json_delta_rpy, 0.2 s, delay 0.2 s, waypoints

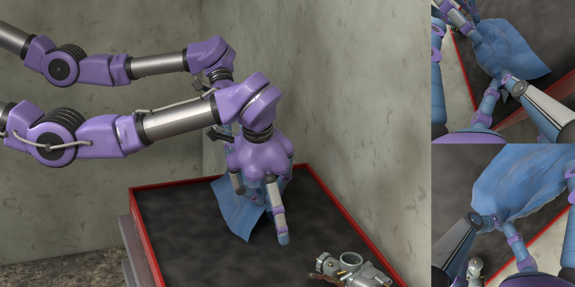R 792 -399 96, 14 23 -96, 98 12 17, 1, tips 0 -11 179, 121 0 174, -1 10 179, -121 0 174. L 768 -184 98, 10 -81 -58, -99 -10 -4, 0, tips 0 6 182, 119 0 176, 1 -12 184, -119 0 176. Camera 533 -1660 905, 11 88 -47, 99 -12 0

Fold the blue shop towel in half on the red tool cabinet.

{"right": {"position": {"x": 19.9, "y": 1.5, "z": 15.3}, "rotation": {"roll": 0.2, "pitch": -4.3, "yaw": 0.0}, "grip": 0.00, "thumb": {"thumb_x": 0.0, "thumb_y": 7.3, "thumb_z": -3.9}, "index": {"index_x": 0.1, "index_y": 0.0, "index_z": -0.1}, "middle": {"middle_x": 0.3, "middle_y": -10.4, "middle_z": -5.6}, "ring": {"ring_x": -0.2, "ring_y": 0.0, "ring_z": 0.0}}, "left": {"position": {"x": 22.1, "y": 2.4, "z": 19.8}, "rotation": {"roll": 0.4, "pitch": -5.2, "yaw": 1.3}, "thumb": {"thumb_x": 0.0, "thumb_y": -11.4, "thumb_z": -6.2}, "index": {"index_x": -0.7, "index_y": 0.0, "index_z": -0.1}, "middle": {"middle_x": -1.0, "middle_y": 17.3, "middle_z": -9.0}, "ring": {"ring_x": 0.1, "ring_y": 0.0, "ring_z": 0.1}}}
